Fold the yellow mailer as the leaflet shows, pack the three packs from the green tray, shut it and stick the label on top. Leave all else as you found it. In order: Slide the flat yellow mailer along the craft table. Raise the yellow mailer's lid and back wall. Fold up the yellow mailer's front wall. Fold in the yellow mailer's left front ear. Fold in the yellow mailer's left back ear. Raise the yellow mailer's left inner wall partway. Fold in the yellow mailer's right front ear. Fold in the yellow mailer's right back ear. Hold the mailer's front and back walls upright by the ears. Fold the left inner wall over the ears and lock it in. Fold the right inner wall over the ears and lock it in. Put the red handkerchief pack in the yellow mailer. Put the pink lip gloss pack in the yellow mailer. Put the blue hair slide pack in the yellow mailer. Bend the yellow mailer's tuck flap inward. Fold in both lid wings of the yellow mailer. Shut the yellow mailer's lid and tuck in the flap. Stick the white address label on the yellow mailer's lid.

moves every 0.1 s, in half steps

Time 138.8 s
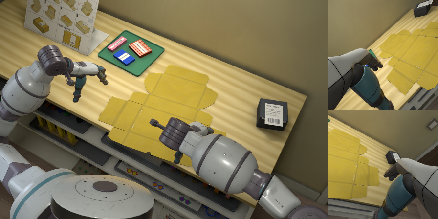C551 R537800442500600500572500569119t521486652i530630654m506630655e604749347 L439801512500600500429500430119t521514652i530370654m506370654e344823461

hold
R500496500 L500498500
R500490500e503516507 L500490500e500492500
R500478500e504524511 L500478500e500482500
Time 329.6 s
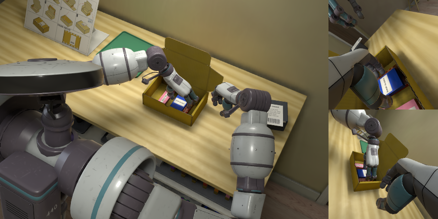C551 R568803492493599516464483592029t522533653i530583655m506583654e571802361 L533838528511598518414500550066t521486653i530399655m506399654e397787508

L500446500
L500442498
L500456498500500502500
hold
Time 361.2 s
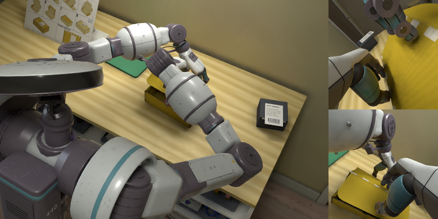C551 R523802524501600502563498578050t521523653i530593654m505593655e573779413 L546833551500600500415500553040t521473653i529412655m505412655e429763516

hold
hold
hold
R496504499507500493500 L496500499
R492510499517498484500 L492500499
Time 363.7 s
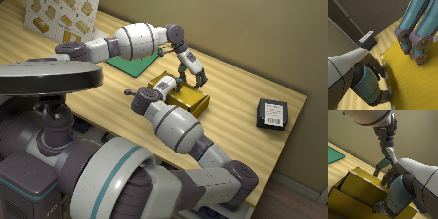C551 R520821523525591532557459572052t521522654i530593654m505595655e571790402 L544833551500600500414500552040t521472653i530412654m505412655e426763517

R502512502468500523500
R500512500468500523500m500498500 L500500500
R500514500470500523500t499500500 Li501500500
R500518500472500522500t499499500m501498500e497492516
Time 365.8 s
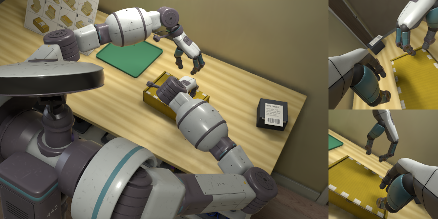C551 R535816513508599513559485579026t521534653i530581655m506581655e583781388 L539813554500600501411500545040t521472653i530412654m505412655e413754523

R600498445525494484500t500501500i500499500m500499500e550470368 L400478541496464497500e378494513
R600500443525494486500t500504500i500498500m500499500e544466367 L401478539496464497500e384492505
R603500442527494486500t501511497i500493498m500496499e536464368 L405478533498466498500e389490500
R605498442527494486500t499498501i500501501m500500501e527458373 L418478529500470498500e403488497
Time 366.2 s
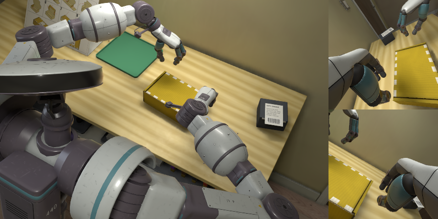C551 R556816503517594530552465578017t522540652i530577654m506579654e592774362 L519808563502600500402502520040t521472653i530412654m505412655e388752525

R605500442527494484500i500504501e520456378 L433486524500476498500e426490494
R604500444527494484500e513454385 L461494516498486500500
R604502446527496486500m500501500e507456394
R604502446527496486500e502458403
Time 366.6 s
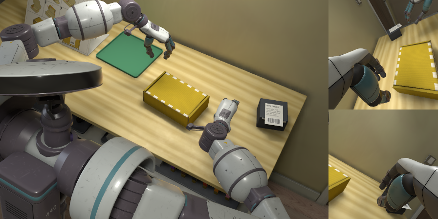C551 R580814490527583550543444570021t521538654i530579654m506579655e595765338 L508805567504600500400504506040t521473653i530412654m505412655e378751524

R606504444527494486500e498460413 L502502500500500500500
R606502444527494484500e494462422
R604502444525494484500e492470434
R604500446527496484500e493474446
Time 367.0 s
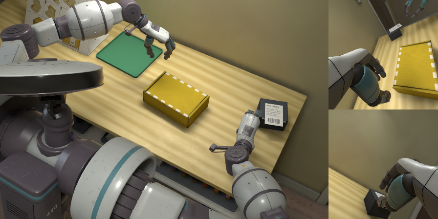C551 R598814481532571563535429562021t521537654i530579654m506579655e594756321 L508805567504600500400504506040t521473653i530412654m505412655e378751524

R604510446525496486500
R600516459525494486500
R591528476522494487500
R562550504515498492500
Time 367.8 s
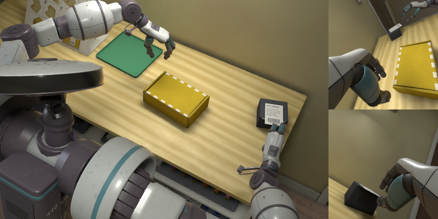C551 R626826477536550578521414546021t521537654i530579654m506579655e589769325 L508805567504600500400504506040t521473653i530412654m505412655e378751524

hold
R498504498
hold
hold
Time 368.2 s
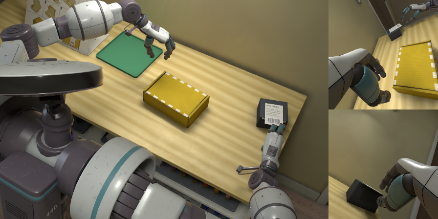C551 R626829479537550578522414546021t521537654i530579654m506579655e589770326 L508805567504600500400504506040t521473653i530412654m505412655e378751524

R500500502
R500500502 L500502502
hold
L500502500
hold
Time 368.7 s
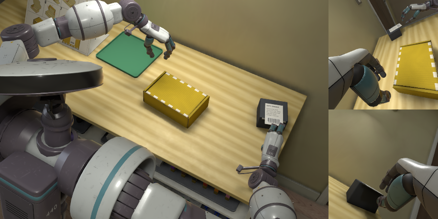C551 R626829479537550578522414546021t521537654i530579654m506579655e589770326 L508805567504600500400504506040t521473653i530412654m505412655e378751524

hold
R500500502
R501502508
R504504523
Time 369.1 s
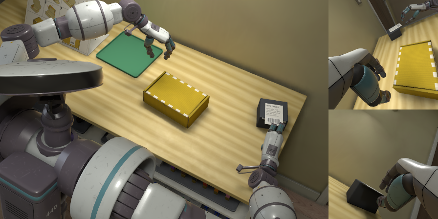C551 R626829480537550578522414546021t521537654i530579654m506579655e589771327 L508805567504600500400504506040t521473653i530412654m505412655e378751524

R505506531
R507504534
R505502529
R504500527
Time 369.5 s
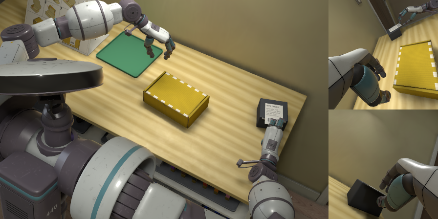C551 R628830487537550578522414546021t521537654i530579654m506579655e588774332 L508806567504600500400504506040t521473653i530412654m505412655e378751524

R504502523
R504500525
R505498521
hold
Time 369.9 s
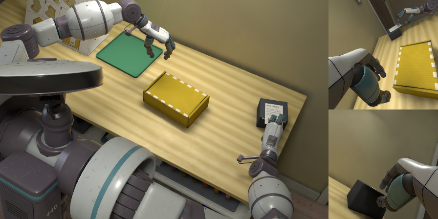C551 R629830491537550578522414546021t521537654i530579654m506579655e588777336 L508805567504600500400504506040t521473653i530412654m505412655e378751524

hold
hold
hold
hold
R500502500
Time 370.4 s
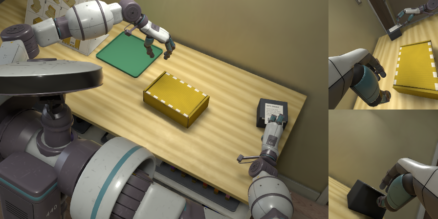C551 R629830491537550578522414546021t521537654i530579654m506579655e588777336 L508805567504600500400504506040t521473653i530412654m505412655e378751524

R500502498
hold
hold
hold
Rt500505500i500497500m500496500
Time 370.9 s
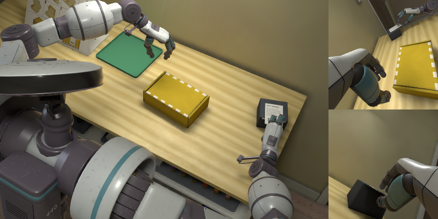C551 R629830491537550578522414546021t521537654i530579654m506579655e588777336 L508805567504600500400504506040t521473653i530412654m505412655e378751524

Rt500507500i500496500m500494500
Ri500496500
Rt500506500i500495500m500494500
Rt500506500i500495500m500494500
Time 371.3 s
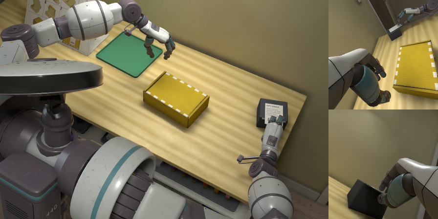C551 R629830491537551578522414546008t521545654i530574655m506572655e588777336 L508805567504600500400504506040t521473653i530412654m505412655e378751524

Rt500505500i500495500m500494500
Rt500505499i500495500m500499499
Rt500501499i500495500
Rt500504499i500499500m500497499
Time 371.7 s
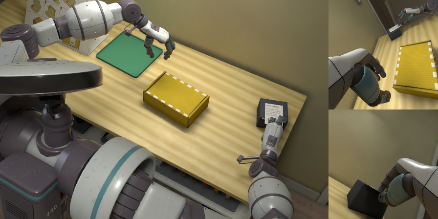C551 R629830491537550578522414546002t521547654i530569655m505570655e588777335 L508805567504600500400504506040t521473653i530412654m505412655e378751524

Rt501509498i500497498m501495499
Rt502515496i500493497m501494498
Rt502517494i500491496m501492497
hold
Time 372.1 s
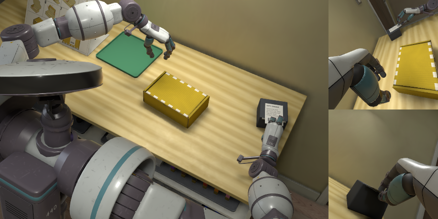C551 R629829491537550578521413545000t521551653i530569654m506570656e588777335 L508805567504600500400504506040t521473653i530412654m505412655e378751524

Rt501514495
hold
hold
R498494500
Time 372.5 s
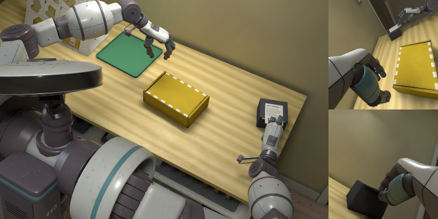C551 R629829491537550578521413545000t521551653i530569654m506570655e588777335 L508806567504600500400504506040t521473653i530412654m505412655e378751524

R498482498
R497472491
R496464485 L500498500
R497448479
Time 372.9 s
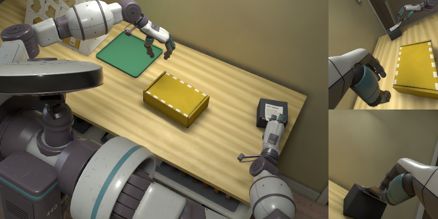C551 R628823489537551578522414546000t521553652i530569654m506569655e589774333 L508805567504600500400504506040t521473653i530412654m505412655e378751524

R496438475
R495434467e519442458
R494440465
R496460477
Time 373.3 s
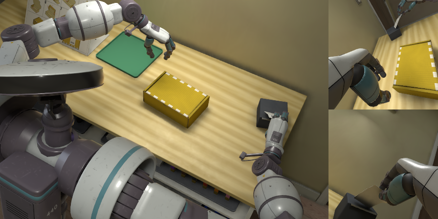C551 R627811482537551578522414546000t521553652i530569654m506568655e592764325 L508806567504600500400504506040t521473653i530412654m505412655e378752524

hold
R500500500
Rt501510497i499491497
hold
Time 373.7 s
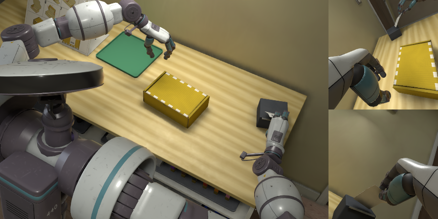C551 R627810482537551578522414546000t521553653i530568654m506568655e592762323 L508805567504600500400504506040t521473653i530412654m505412655e378751524

hold
R469484503 L505500495t500498500i500503500m500504499
R438470508 L509502491t500494500i500506500m500506499
R412466518500504500500 L514502488500498502500t500491500i500509500m500505500
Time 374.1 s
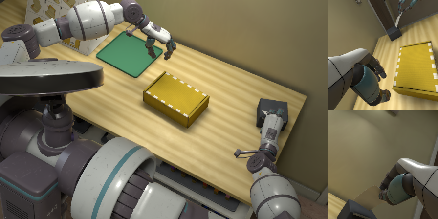C551 R619806483537551578522414546000t521553653i529568654m506568655e592761323 L509806566504600500400504506032t521469653i529416654m505416654e379752524

R402474529500506500500e495520517 L516502486t500497500i500505500m500504500
R392486541500510500500e492540535 L521502485t500497500i500504500m500504500
R393494548500512500500e486558548 L523502483500498500500t500498500m500504500
R393506548500512500500e479572557 L523506481t500497500
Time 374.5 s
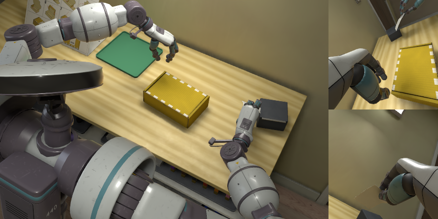C551 R598804492543551575525414544000t521553653i529568654m506568655e591769329 L513806563503600499400503504023t521464653i529421655m506421654e381751525

R395500550500512498500e473576565 L525502482500498500500t500499500i500502500m501500500
R395498550500514500500e468578572 L525500482502498500500t501491498i500507498m500503499
R393502548500514500500e461582577 L524504480500496502500t500499500i501500500m500501500
R395500548500514500500e454582582 L526502480t500497500i500502500m500501500
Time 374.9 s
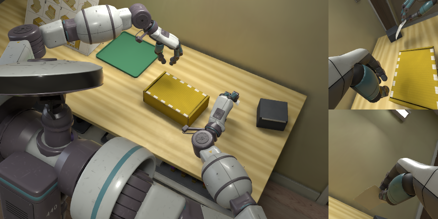C551 R577804502550551570529414541000t521553653i529568654m506568655e585785343 L518806559502600500400502502016t522460652i530424654m506423654e384752525

R395502548500512500500e446580584 L525502482500498502500t499503501i500496501m500499501
R395500550500512500500e439578589 L526504480
R395500550500514500500e432574592 L526502480502498500500
R393502548500514500500e424570595 L524502480
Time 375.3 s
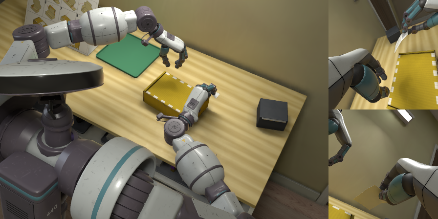C551 R558804511555551566533414539000t521553653i529568654m506568655e573801361 L523807555501600500400501502019t521462653i530422655m506422655e388752525

R393500548500514500500e420564594 L521502483500498500500
R395502550500514498500e414558595 L516502486
R397502548500514500500e412550593 L516504488500498502500
R408502544500512500500t502510496m500493496e418538582 L514500490
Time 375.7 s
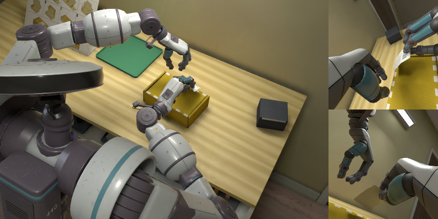C551 R535804522562551559537414535000t521553653i529568654m506568655e556813381 L527807552500600500400500500020t521462653i530422655m506422655e391752525

R424500534500508500500e431526566 L512500490500498500500
R456500519500506500500 L507502493
R483500507500502500500
hold
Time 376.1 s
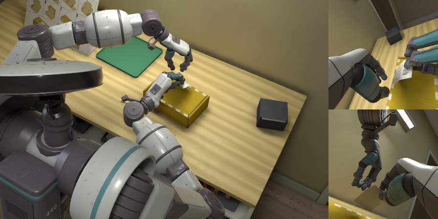C551 R527804526565551557538414534000t521552652i529568654m506567655e546816390 L528808551500600500400500499020t521462653i530422655m506422655e392752525

hold
hold
hold
L498500500
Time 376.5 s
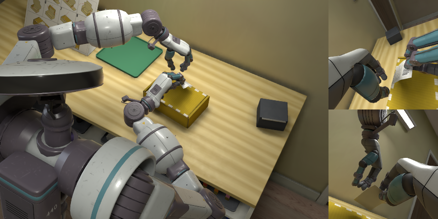C551 R527804526564551557538414534000t521552652i529568654m506567654e546816390 L528808551500600500400500499020t521462653i530422655m506422655e392752525

hold
hold
hold
R503518496495502493500
R505538493490504486500
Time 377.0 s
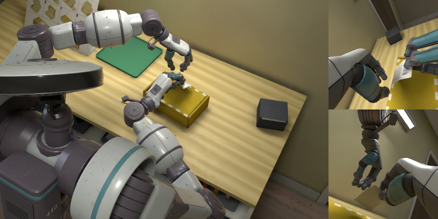C551 R527805525565550557536414535000t521552652i529568654m506567654e546816390 L528807550500600500400500499020t521462653i530422655m506422655e392752525

R503550492492502489500
R499546494495500495500e500504490
R493542491e498506489 L500498500
R490538488e494508489 L501502496
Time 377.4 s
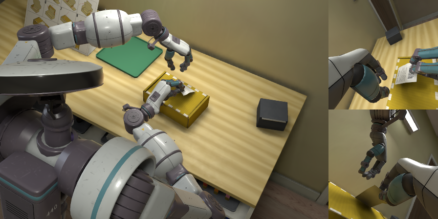C551 R527815524569549554532413538000t521552652i529568654m506567654e546817388 L528807550500600500400500499020t521462653i530422655m506422655e392752525

R490536486e490510488 L510514475
R492532489e492508489 L522528451
R492530489e491506491 L531542432
R492530489t501510497i500490496m500495497e491506491 L529550432
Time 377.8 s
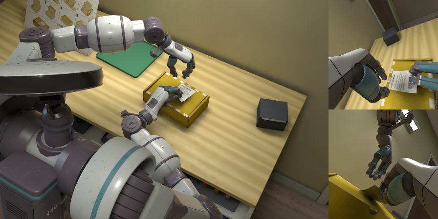C551 R525821521569549554532413538000t521552652i529568654m506567654e544819385 L531811544500600500400500499020t521462653i530422655m506422655e394755524

R493518493 L522552449
R496508497 L511552469
L504544486
L501538494
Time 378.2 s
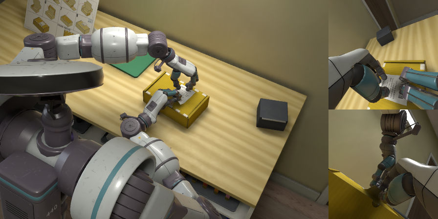C551 R524824520569549554532413538000t521552653i530568654m505568654e543820384 L535822534500600500400500500020t521462653i530422655m506422655e396760522

L500532498
R502502502 L500528500
R502502502 L500528500
L498534500
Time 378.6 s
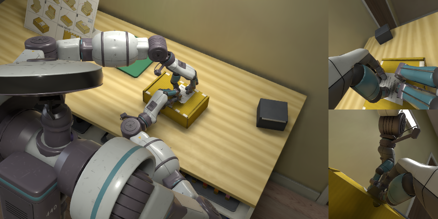C551 R525824520568549554532414538000t521551653i530567654m505568655e543820384 L535826534501600500400501500020t522463653i530422654m506422654e396762522

L498534500
Lm500499500
hold
hold
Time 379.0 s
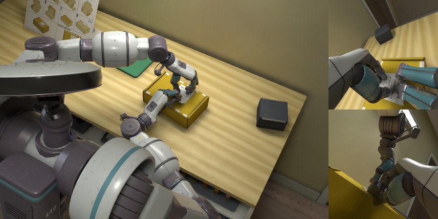C551 R525825520568549554532414539000t521551653i530567654m505568655e543820384 L535827534501600500400501499020t521463653i530422654m506422654e397762521

hold
R503494505t501508497i500494498m501495498 Lt500495499i500502500m500501500
R505492507t500503499i500498499m500498499 Lt501491498i500504499m500502500
R505490509t500499500i500501500m500501500 Lt501488497i500506498m500503499
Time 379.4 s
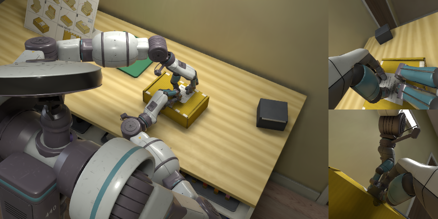C551 R525825520568549554532414539000t521551653i530567654m505569655e543820384 L535827534501600500400501499020t521463653i530422654m506423654e397762521

R505490507
R503490505t500499500i500501500 Lt501491498
R503492505i500502500m500501500
R500492500t500499499i500503500m500503500 Lt501492498
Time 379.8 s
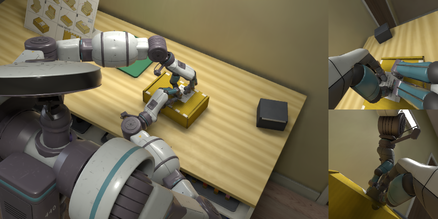C551 R525823521569549554532413538002t521547654i530568654m505569655e543819385 L534827534500600500400500499013t522460652i530428652m506425653e397762522

R497492495t500495499i500507501m500507500
R493494491t500494499i500507501 Lt501492499
R491494491t500497498
R489494490t499502497i500501500m501501500
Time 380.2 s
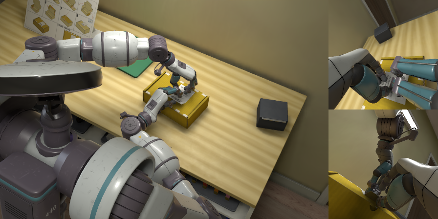C551 R525822520569549554532413538022t522534654i530576655m505576655e543820384 L534827534499600500400499500013t522460652i530428652m506426653e397762522

R488492488500500500500t499505497 Li500500501
R486490488t499507498 Lt499494499i500499501m500499501
R484490485t498509498 Lt498496499i500498501m500498501
R481488481t498511498e501502494 Lt497498500i500496501m500497501
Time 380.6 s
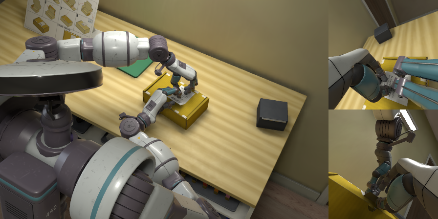C551 R524821518569548554532413538023t523533654i530576655m506576655e543820383 L535827534499600499400499500011t525459652i530429653m506426653e397762522

R476488476t498511497e499502492 L500532502t497499500
R471486469t498509498e496506487 Lt496500501i500495502
R477492470t500500501e494508485 Lt496501501
R489498482t500497502 Lt496502501
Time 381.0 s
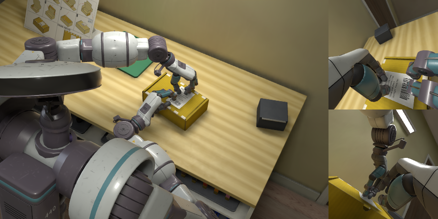C551 R518818512569549554532413538013t521543652i530576655m506576655e543821381 L535827534500600500400500499011t526458652i529427653m506424653e397763521

Lm500498501
Lt496503500i500495501
hold
Rt501500500
Lt496501501i500496502
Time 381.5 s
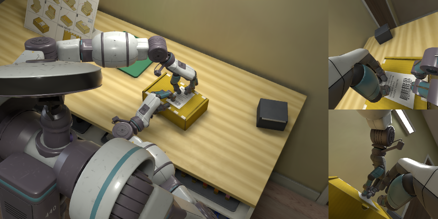C551 R517818511569549554532413538016t521540653i530576655m506576655e543821380 L535827534500600500400500499012t526459652i529428653m506424653e397763522

R503504507 Lt496498500i500498501m500499501
R505504509 Lt497496500i500499501m500500501
R505504509 Lt496497500i500498501m500499501
R505504507 Lt496499500i500497501
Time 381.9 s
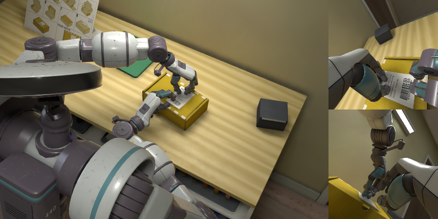C551 R517818511569549554532413538016t521540653i530576655m506576655e542821381 L535827534501600500400501499012t526458652i529428653m506424653e397763522

Lt496500500i500496501
Lt496501500m500498501
R504502503 L500528502t496502500i500495501
R507498493498500502500 L500512502t496502501e498496502
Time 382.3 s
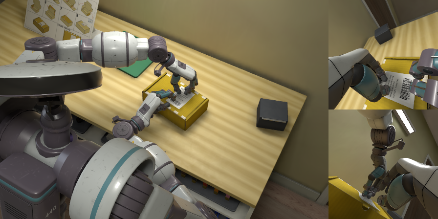C551 R518818511569549554532413538016t521540653i530576655m506576655e542821381 L535827534500600500400500499012t525458652i529428653m506424653e397763522

R511490482495500503500 L496492499
R517482470493500507500 L485484477500504500500t496503501
R517478460493500507500 L473482455500508500500
R516476452491500507500 L470496450t500502500i500499500m500499500
